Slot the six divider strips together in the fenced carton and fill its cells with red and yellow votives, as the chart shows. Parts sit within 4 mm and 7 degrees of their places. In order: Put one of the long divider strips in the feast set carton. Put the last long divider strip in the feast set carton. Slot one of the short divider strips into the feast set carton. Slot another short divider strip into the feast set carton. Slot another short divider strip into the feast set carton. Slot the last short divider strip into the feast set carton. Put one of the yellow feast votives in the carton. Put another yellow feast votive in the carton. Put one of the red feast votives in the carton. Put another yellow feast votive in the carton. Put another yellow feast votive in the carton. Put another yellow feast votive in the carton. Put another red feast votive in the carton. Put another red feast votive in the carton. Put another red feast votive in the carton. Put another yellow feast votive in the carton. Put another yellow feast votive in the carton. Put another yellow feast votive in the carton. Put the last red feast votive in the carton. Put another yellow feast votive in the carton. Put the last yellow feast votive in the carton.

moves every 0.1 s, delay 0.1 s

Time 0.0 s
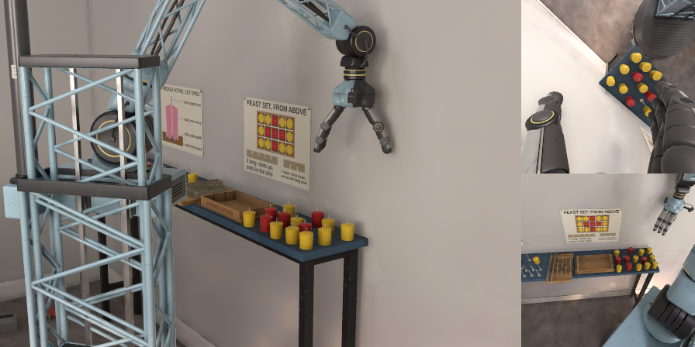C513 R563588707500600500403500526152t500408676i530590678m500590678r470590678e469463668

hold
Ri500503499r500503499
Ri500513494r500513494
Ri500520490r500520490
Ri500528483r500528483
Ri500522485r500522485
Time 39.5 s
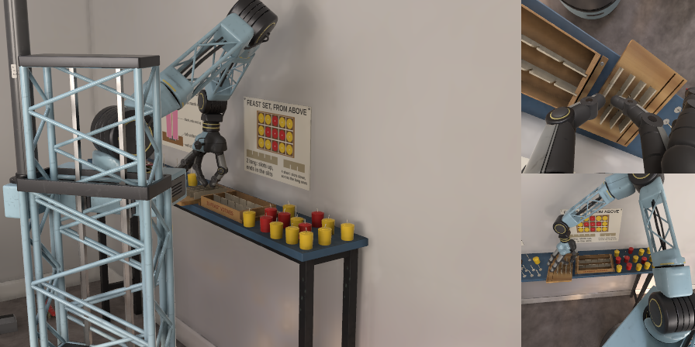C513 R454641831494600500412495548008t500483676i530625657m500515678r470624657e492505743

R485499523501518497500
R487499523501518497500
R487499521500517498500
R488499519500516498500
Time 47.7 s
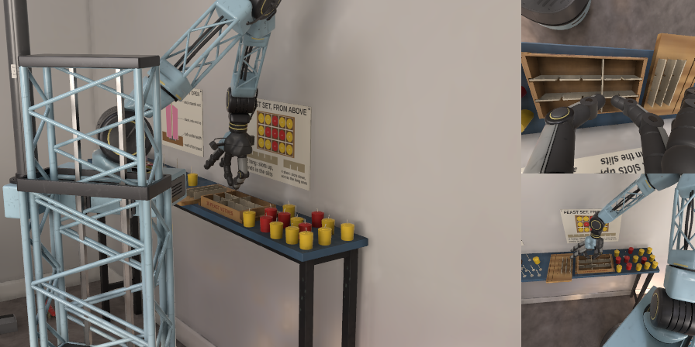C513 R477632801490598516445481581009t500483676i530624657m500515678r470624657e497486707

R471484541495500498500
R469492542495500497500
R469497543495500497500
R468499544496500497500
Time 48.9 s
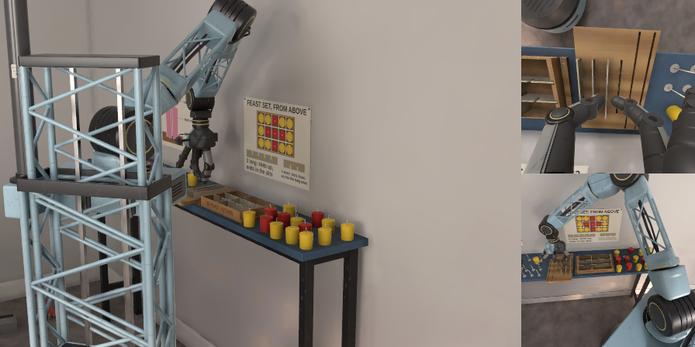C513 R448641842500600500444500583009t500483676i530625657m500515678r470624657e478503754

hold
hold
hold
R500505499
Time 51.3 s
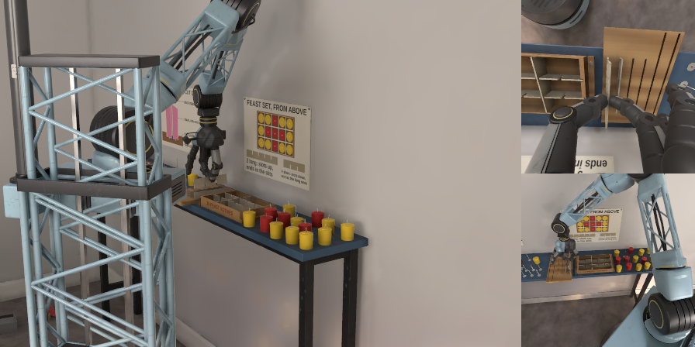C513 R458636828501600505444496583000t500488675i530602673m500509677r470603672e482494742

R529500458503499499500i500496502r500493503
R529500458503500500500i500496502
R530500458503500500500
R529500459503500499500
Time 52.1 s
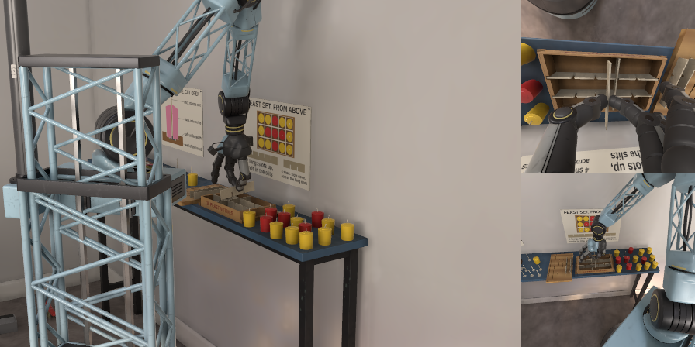C513 R482636793503599516443488581000t500488675i530594677m500509677r470595676e486479710

R505500493e501498493
Re500498499
hold
hold
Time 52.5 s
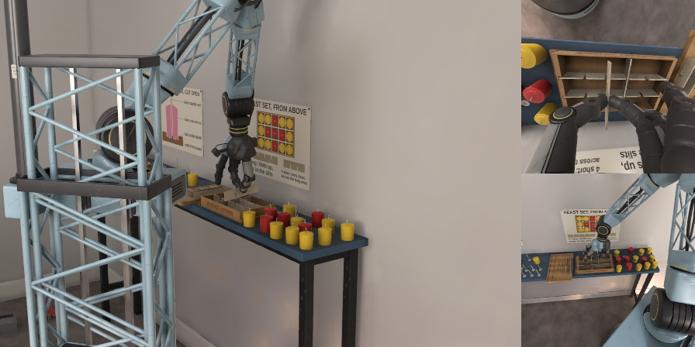C513 R484636790503599516443488581000t500488675i530594677m500509677r470595676e487478706

hold
R501500500501500500500
hold
hold
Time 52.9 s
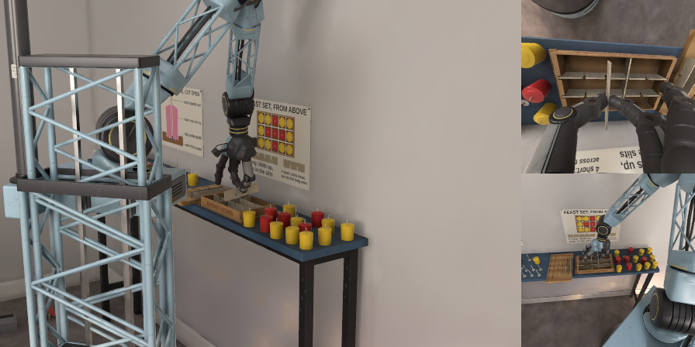C513 R484636790503598517443487581000t500488675i530594677m500509677r470595676e487478706

hold
R499501500499500499500
R499503500
R500505501499500499500
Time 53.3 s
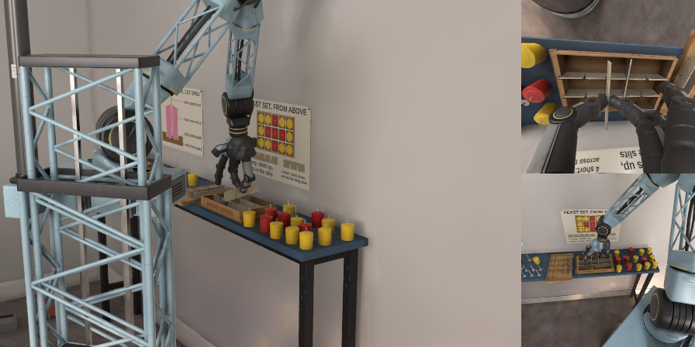C513 R484636790503599516442489581000t500488675i530594677m500509677r470595676e486478706

R500506500
R499506500
R499505499
R499504499499500501500
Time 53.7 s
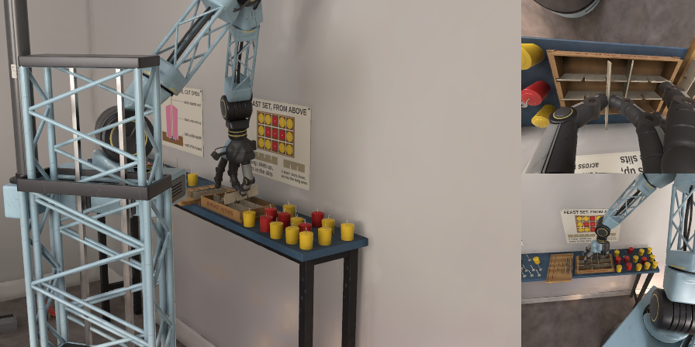C513 R484639790504599516442489581000t500488675i530594677m500509677r470595676e486479709

R499504500498500503500
R500504500498500503500
R501505500498500504500
R501505501498500504500
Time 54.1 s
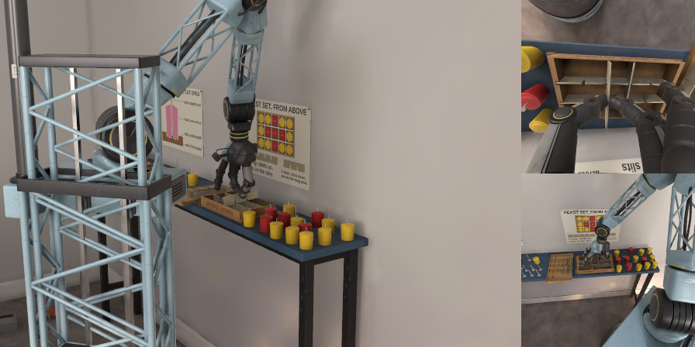C513 R484641790500599513443489581000t500488675i530594677m500509677r470595676e490481709

R502506501498500504500
R501506501499500503500
R501505501499500502500e511510498
R501505501500500502500
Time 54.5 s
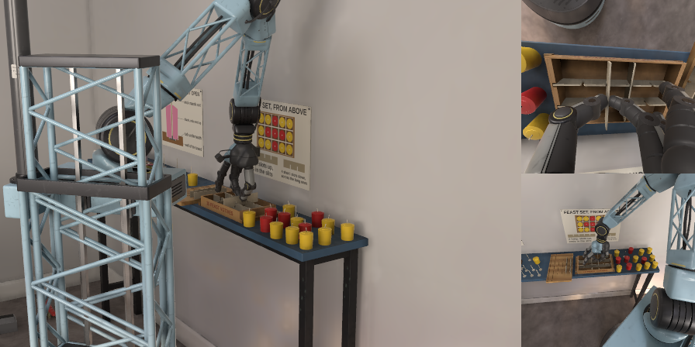C513 R484643791495599511443488582000t500488675i530594677m500509677r470595676e497487708

R501506500501500502500
R500506499
R500506499501500501500t500510496m500484493
R500506500502500502500t500505498m500492497
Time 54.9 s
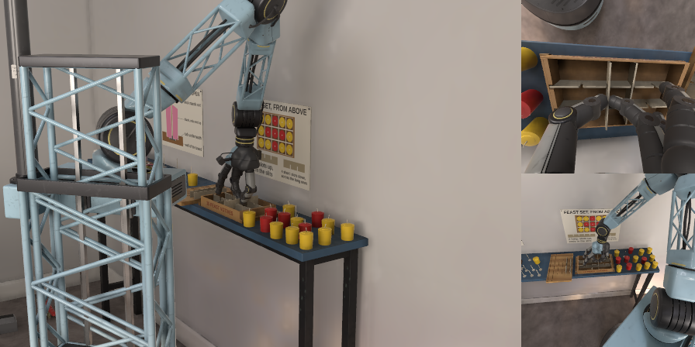C513 R484646791493599512444487581000t500488675i530594677m500509677r470595676e499489708

R501506499502500502500t500499500m500499500
R500505499502500501500m500501500
R500504500502500501500t500499500
Rm500501499
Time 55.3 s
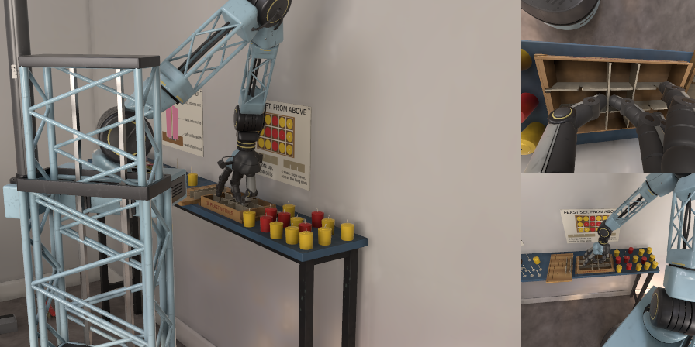C513 R485648791491599515444483581001t500487675i530594677m500511678r470595676e501491707

R500500500t500498500
Rt500496500m500504500
Rt500495500m500504500
Rt500497500i500507497r500507497
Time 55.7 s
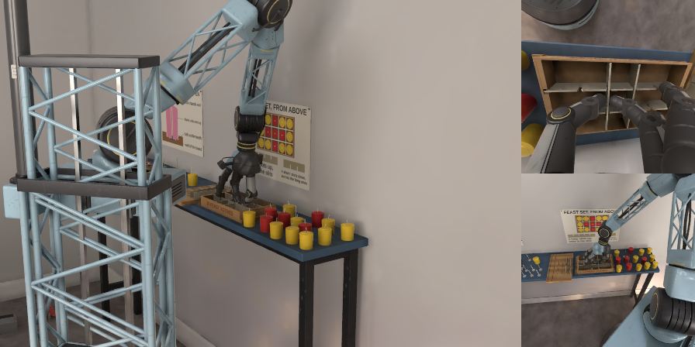C513 R485648791490598515444482581005t500484675i530594677m500513677r470595676e502492706

Rt500499501i500524486m500501501r500525485
R500494500t500502500i500528481m500498500r500527482
R500485500t500505498i500516488m500492497r500516489
R499471501t500501500i500506495m500500501r500510492
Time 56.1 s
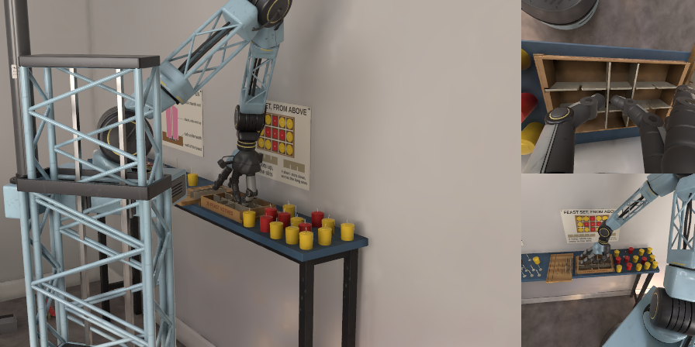C513 R485645791491598515444482581006t500484675i530618663m500513677r470620661e501490705

R497458503499500500500t500499501i500505496m500502501e490483478
R490460514498500499500t500498501i500505496
R479474529497500498500i500505496
R471489541496500498500i500504496m500501500e491504537
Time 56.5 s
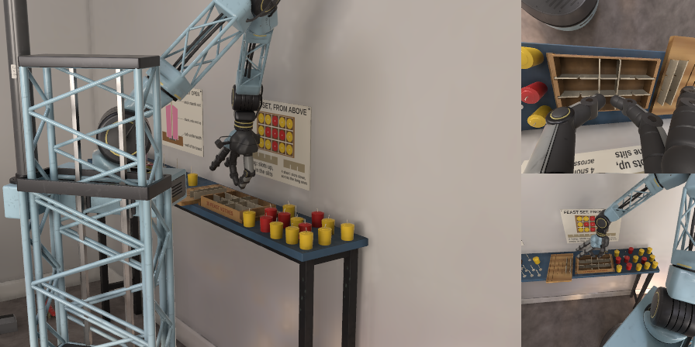C513 R482631794492599514444484581008t500483676i530621661m500514678r470625657e497484700

R468496544496500498500e494511544
R469499544496500497500i500504496e490512548
R467499545496500497500e484511550
R467500546496500497500e482513549
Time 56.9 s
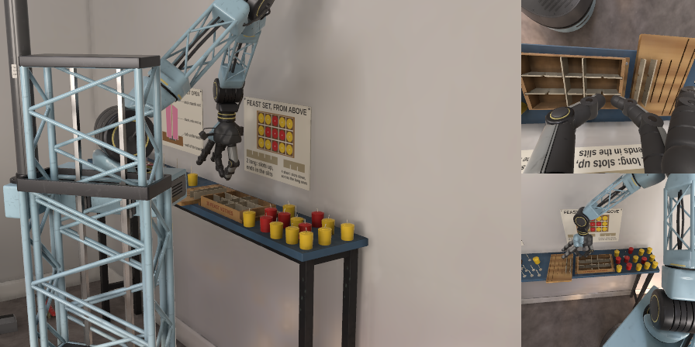C513 R468629813495600507444492582008t500483676i530621661m500515678r470625657e492487718

R468499545496500497500e481514548
R470507541497500497500e483518546
R475520534498500497500
R484527522i500505496
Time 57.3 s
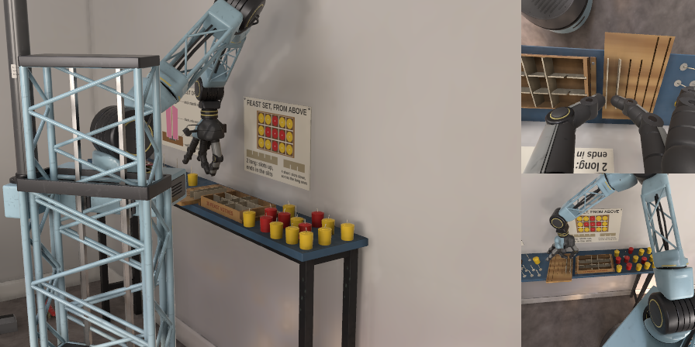C513 R455631832499600501444499583008t500483676i530621660m500515678r470625657e485494739

R493524510500500499500
R500516501i500503497
R501507499
hold
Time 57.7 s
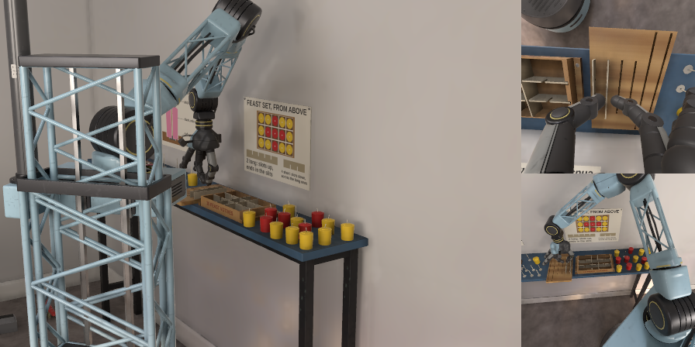C513 R452641836501600499444501583008t500483676i530625657m500515678r470625657e482501749

hold
hold
hold
R500505500500500501500
R500510500
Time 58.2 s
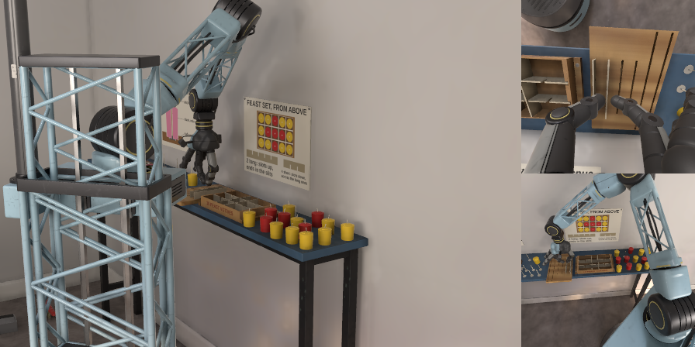C513 R452641836500600500444500583008t500483676i530625656m500515678r470625657e483501749

R501513500
R500513500t500501500m500498500
R500511499t500505500m500495500
R500508500501500500500
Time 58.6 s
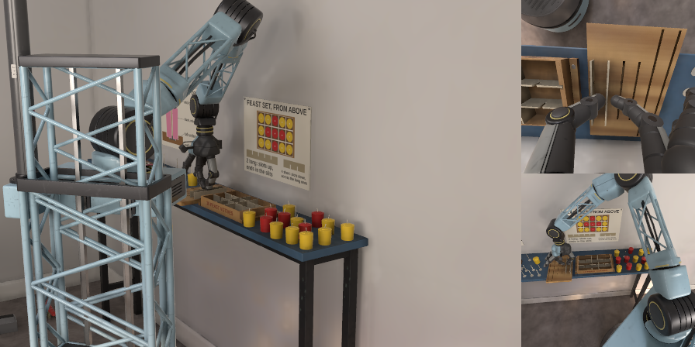C513 R452646836500600500444500583007t500483676i530625656m500514678r470625657e483504751

Rt500505500m500495500
Rt500505500m500495500
R500500500t500503498i500498502m500494497r500498501
Rt500507496i500493506m500487493r500493506
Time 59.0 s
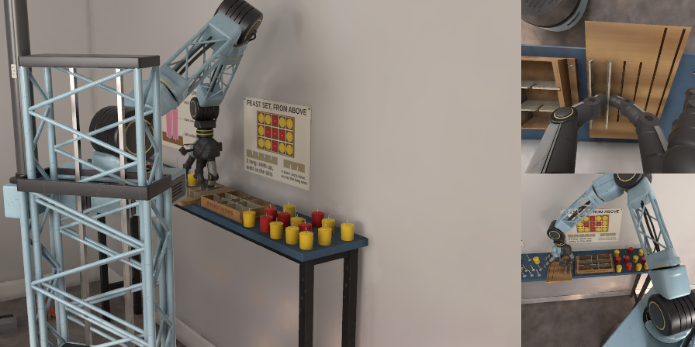C513 R452647836500600501444499583000t500488676i530625657m500510679r470625657e483504752

Rt500511494i500493506m500481490r500493506
Ri500492506r500492506
R500498499i500492506r500492506e503502499
R500491500i500492506r500492506
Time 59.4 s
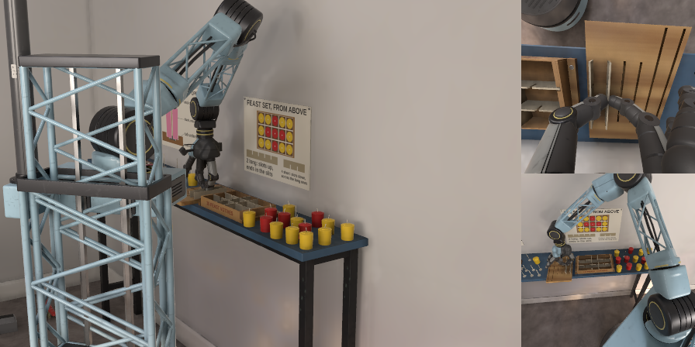C513 R452648836500600501444499583000t500488675i530617663m500509677r470616664e483504752

R501481498i500492505r500492505
R506472491i500492505r500492505
R512469482501500500500i500492505r500492505
R521477470502500500500i500492505r500492505e508475463
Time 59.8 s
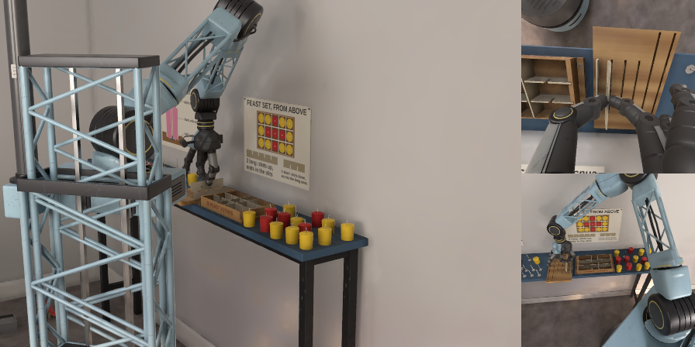C513 R454638833500600501444499583000t500488675i530607670m500509677r470606670e483500747

R528489460503500499500i500492505r500492504e511477459
R532497456503500499500
R531499455503500500500r500496502
R531500455503500500500i500499500r500496501
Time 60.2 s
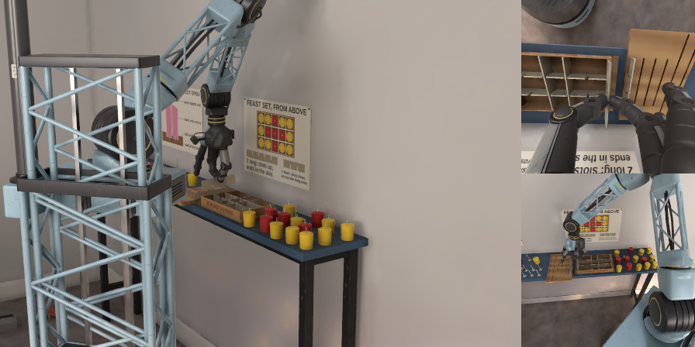C513 R466634816501600506444495582000t500488675i530599675m500509677r470598675e487489730

R532500455503500499500e506484459
R531500456503500499500
R531500456503499499500i500498501
R530501457502500499500
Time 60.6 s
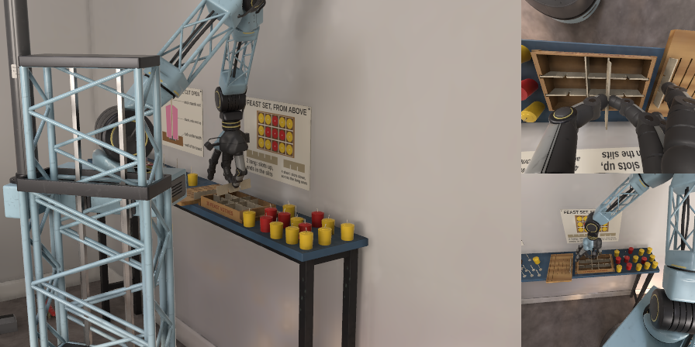C513 R480634797502599512443492582000t500488675i530598675m500509677r470594676e489482712

R527503461502500500500
R520505471502500500500e505497474
R513505481
R506503492
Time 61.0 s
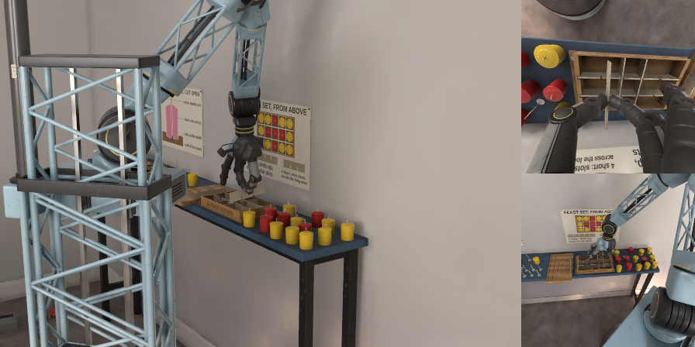C513 R490635782503599516443489581000t500488675i530596676m500509677r470594676e490478698

R502501498
hold
hold
hold
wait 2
